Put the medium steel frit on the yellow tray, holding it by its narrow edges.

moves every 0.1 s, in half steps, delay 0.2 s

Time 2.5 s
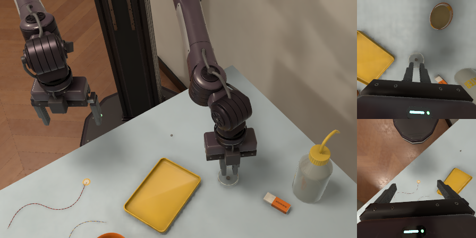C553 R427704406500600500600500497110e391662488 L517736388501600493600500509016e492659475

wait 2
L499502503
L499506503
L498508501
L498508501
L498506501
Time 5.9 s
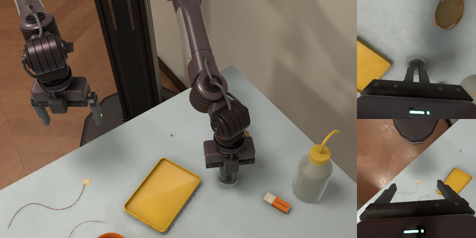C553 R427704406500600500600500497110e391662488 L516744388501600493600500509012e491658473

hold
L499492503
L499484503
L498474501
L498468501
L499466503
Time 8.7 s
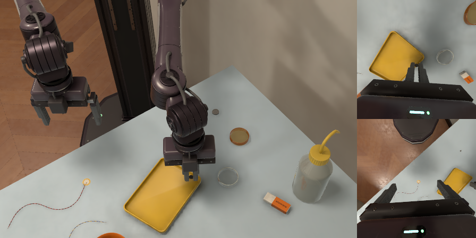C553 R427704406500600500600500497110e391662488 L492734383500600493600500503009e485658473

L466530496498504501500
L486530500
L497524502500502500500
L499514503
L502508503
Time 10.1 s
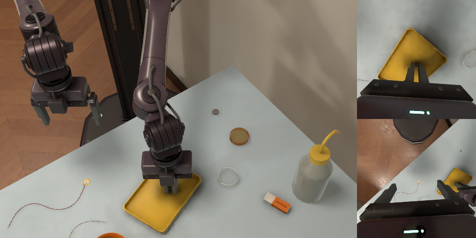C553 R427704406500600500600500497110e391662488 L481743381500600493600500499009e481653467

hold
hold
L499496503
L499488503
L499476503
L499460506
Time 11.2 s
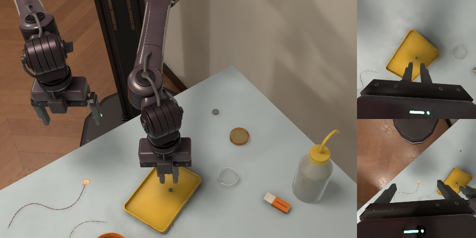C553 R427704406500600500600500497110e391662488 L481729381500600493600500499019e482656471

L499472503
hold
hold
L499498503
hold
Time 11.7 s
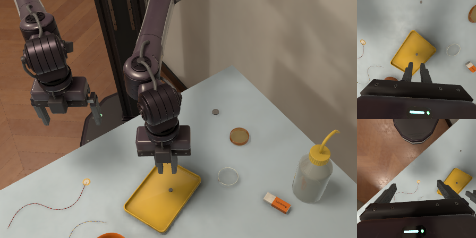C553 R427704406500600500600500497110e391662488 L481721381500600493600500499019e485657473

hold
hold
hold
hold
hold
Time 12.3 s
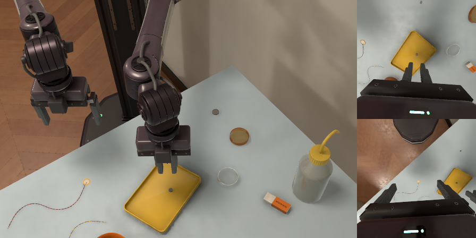C553 R427704406500600500600500497110e391662488 L481721381500600493600500499019e485657473

done
